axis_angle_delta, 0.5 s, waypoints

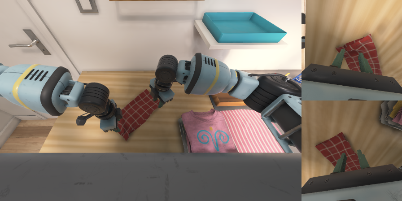R 472 -36 90, 3 9 -100, -84 -53 -7, 35. L 362 151 72, 3 -5 -100, 98 21 2, 43. Base. Head 0 55. Camera 171 0 533, 57 0 -82, 0 -100 0

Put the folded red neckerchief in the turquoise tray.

right position: -2.8 2.8 0.7; rotation: -0.03 0.07 -1.00 13.3; gripper: 3.8
left position: 1.9 1.7 0.3; rotation: -0.09 0.05 -0.99 20.0; gripper: 4.7
base: 0.0 0.0 0.0
